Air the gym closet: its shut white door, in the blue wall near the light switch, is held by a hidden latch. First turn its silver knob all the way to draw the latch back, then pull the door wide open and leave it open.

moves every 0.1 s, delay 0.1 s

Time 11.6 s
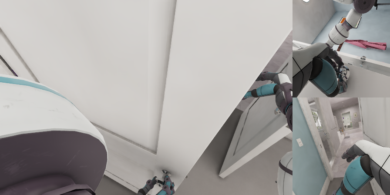C548 R595596354464564568575477562119t521486652i530630654m506630655e592641210 L508653280559531575430566528043t520466652i533398655m506407654e355609281

L497502499
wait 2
L498501502t504482495i497516498m500507498
L497501502t501494499i499506500m500502500
Lt500501500i500499500m500499500
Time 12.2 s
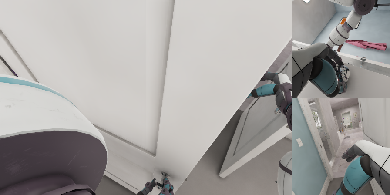C548 R595597354464564568575477562119t521486652i530630654m506630655e592641210 L507653279559531574430566527044t520467652i533399654m506407654e354609281

hold
Lt500501500
L498501501i499500500m500500499
Lt500503500i500499500m500498500
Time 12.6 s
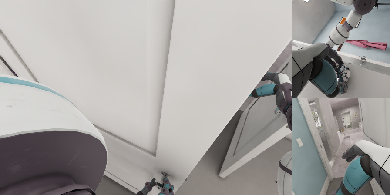C548 R595596354464564568575477562119t521486652i530630654m506630655e592641210 L507653279558531575430566527048t520468653i534396654m506405655e355609280

L498501501t500509500i498495500m500493500
L496498501t500517501i497491500m500489500
L493494501t501518501i497487500m500489500
L488489501t501517500i498489500m500490500
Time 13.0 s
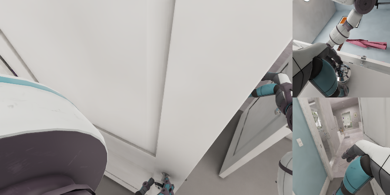C548 R595596354464564568575477562119t521486652i530630654m506630655e592641210 L506652279558531575430566526068t520480653i531388655m506397654e354608280

L484484501t501514500i499492500m500491500
L482481501i500497500m500494500
L481481501i500501500m500498500
L485484501
